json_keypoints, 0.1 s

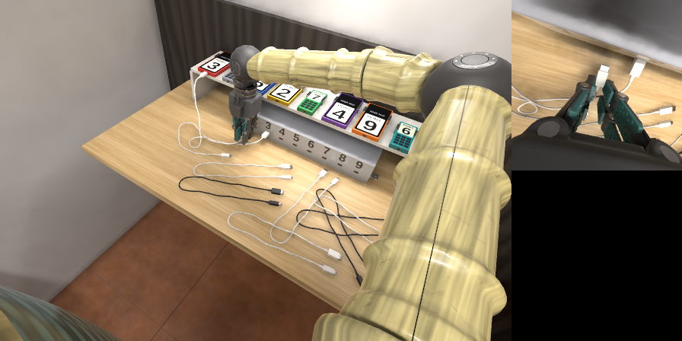R 826 -55 845, 0 0 -100, -39 -92 0, 15. Camera 145 -172 1427, 68 7 -73, 16 -98 6
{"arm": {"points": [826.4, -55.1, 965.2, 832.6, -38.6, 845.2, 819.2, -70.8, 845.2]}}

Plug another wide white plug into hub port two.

{"arm": {"points": [843.2, -59.1, 964.9, 847.5, -49.8, 844.9, 839.8, -68.2, 844.8]}}
